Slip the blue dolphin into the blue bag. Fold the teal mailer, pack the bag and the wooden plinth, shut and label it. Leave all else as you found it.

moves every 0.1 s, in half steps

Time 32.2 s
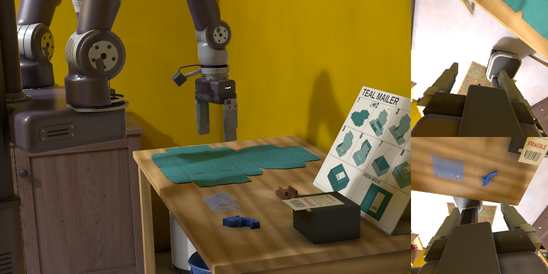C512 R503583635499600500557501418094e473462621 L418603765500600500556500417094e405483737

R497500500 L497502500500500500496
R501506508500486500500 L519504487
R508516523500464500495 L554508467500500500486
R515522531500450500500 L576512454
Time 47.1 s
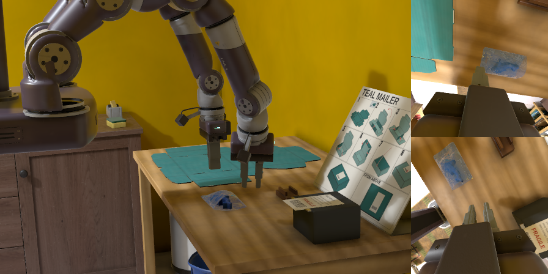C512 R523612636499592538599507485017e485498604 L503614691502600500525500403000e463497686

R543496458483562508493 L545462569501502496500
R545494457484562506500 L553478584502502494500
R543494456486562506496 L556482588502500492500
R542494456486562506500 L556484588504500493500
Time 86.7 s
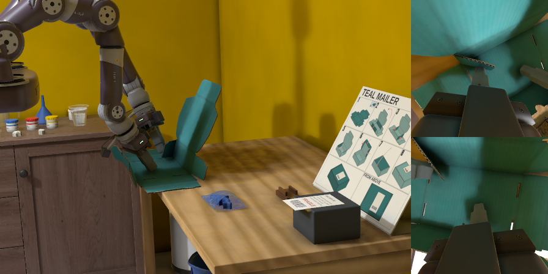C512 R455632757544584531558500419000e426514734 L461626790539588474464488408000e405515796

L457492567499498502500
L458490559495492509500
L452484542490486514500
L445476525486480519500
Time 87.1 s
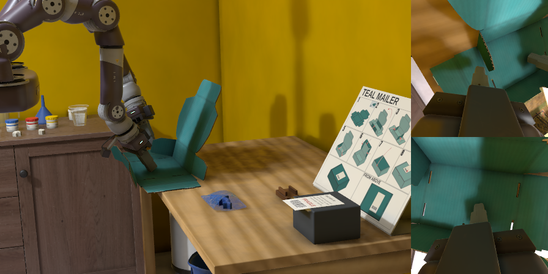C512 R455632757544584531558500419000e426514734 L452623802535589472472481406000e401510805

L438472513484478525500
L437470509484476527500
L437470509482476526500
L437472509483476524500
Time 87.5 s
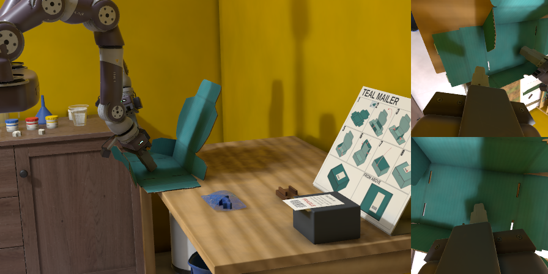C512 R455632757544584531558500419000e426515734 L439616804525591466493466406000e399500810

L440474507483478524500
L462484503489486516500
L485494500
hold
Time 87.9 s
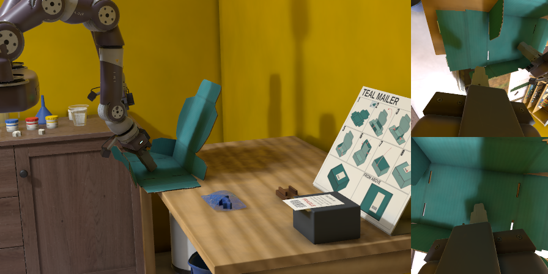C512 R455632757544584531558500419000e426514734 L432613806520590462505461408000e397496814

hold
hold
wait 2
L497502497
hold
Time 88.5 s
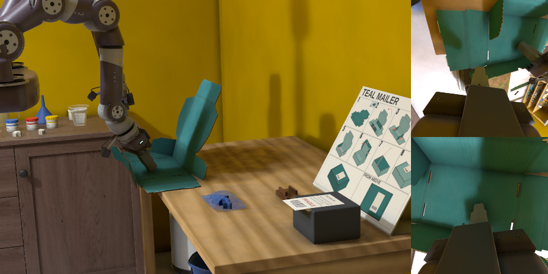C512 R455632757544584531558500419000e426514734 L432613806519590462505461408000e397496814

hold
hold
L458502479495492509500
L418504461489486516500
